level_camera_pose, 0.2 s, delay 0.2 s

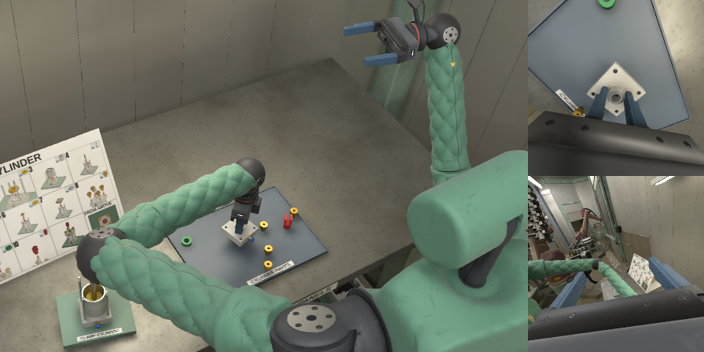R 328 975 1336, -95 7 -31, -30 6 95, 110. L 118 1574 1283, 0 100 0, 19 0 98, 30. Base. Camera 1656, 8 73 68, 99 -12 0
R582744584405507469470506595110 L530893571500600500519500598030 B500500500

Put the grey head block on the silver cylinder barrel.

R582744583405507469470505595110 L511880557500600500530500595000
